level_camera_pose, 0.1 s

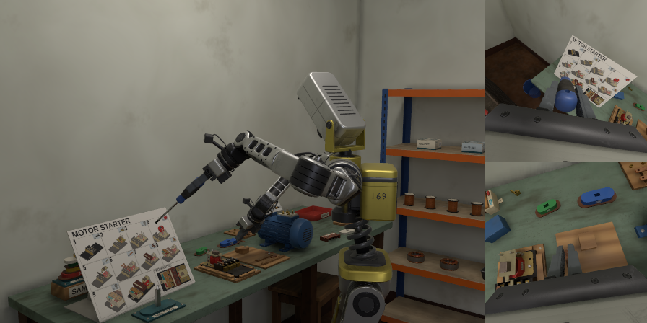R -16 623 2099, -48 77 42, 65 -1 76, 8. L -149 293 1510, -78 61 14, 18 0 98, 32. Base. Camera 717, 0 14 99, 100 0 0
R496656775452577542565499576008 L463573627422561514518500598032 B500500500

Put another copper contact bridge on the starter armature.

R492656762452577542565499576000 L463573627422561514518500598023
